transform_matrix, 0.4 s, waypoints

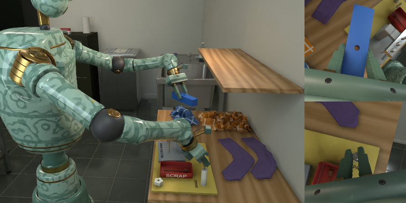R 633 -243 118, 59 16 -79, 26 -97 0, 12. L 642 177 245, 28 -54 -80, -89 -46 0, 39. Base. Camera 312 -1067 696, 12 93 -35, 99 -13 0
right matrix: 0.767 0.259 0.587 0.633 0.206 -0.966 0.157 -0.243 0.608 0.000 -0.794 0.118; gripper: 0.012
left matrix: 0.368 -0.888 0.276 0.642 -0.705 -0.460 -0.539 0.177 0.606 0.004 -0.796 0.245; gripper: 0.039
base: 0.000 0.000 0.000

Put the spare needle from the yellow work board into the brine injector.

right matrix: 0.767 0.259 0.587 0.632 0.206 -0.966 0.157 -0.242 0.607 0.000 -0.795 0.135; gripper: 0.009
left matrix: 0.368 -0.888 0.276 0.642 -0.705 -0.460 -0.540 0.177 0.607 0.004 -0.795 0.245; gripper: 0.032
